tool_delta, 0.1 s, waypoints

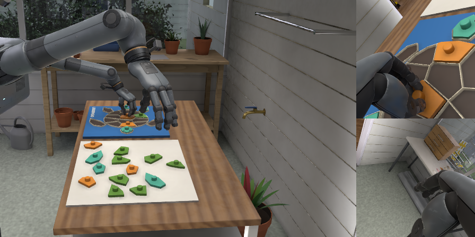R -40 330 904, 0 100 0, 62 0 -79, 96, tips 17 -13 122, 29 106 123, 6 107 125, -18 107 121. L -243 714 1967, 3 100 -1, -93 3 37, 11, tips 17 -34 123, 25 -62 124, 6 -61 124, -13 -42 57. Base. Camera 1560, 2 35 94, 100 -4 0

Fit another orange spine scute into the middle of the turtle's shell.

R499500500500500498500i500500500r500500500 L500500505500500500489t502484494i499509497m500509497r500500500 B500500500
